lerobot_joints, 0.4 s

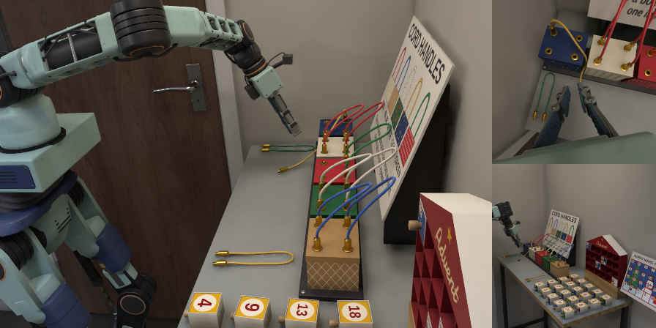R joints 14 74 74 98 78 -64 61, 588 300 112, 43 10 -90, 45 -89 11, 21. Torso joints 414. Base. Camera 725 -816 584, -22 86 -45, 98 19 -11
{"j1.pos": 14.2, "j2.pos": 73.8, "j3.pos": 74.2, "j4.pos": 98.3, "j5.pos": 78.0, "j6.pos": -64.1, "j7.pos": 61.3, "grip.pos": 15, "t1.pos": 414.0, "forward.pos": 0.0, "left.pos": 0.0, "turn_left.pos": 0.0}

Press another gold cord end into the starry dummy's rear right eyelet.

{"j1.pos": 12.5, "j2.pos": 79.1, "j3.pos": 75.8, "j4.pos": 81.5, "j5.pos": 100.2, "j6.pos": -75.5, "j7.pos": 30.1, "grip.pos": 15, "t1.pos": 413.3, "forward.pos": 0.0, "left.pos": 0.1, "turn_left.pos": 0.0}
